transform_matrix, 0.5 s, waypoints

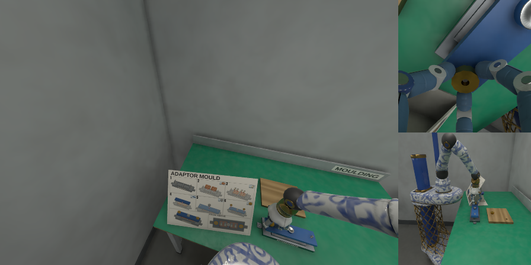R 372 -7 78, 0 0 -100, -93 -38 0, 27, tips 0 -20 146, 18 11 147, -20 11 147. Base. Camera 15 192 812, 68 37 -63, 48 -88 0
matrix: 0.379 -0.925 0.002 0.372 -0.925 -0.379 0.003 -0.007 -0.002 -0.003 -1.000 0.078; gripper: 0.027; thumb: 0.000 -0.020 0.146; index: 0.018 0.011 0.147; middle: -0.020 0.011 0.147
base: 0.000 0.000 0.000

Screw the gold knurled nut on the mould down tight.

matrix: 0.263 -0.965 0.000 0.372 -0.965 -0.263 0.002 -0.007 -0.001 0.000 -1.000 0.078; gripper: 0.009; thumb: 0.000 -0.007 0.140; index: -0.001 0.000 0.137; middle: -0.001 0.001 0.137
